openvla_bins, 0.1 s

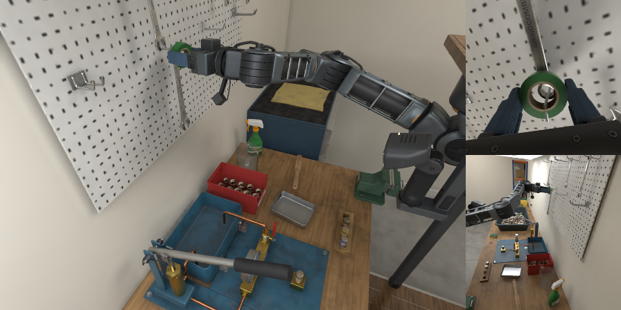R -128 -257 659, -80 -32 51, -60 42 -68, 61. Camera 917, -2 -78 -62

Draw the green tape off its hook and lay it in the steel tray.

128 127 129 136 116 114 138
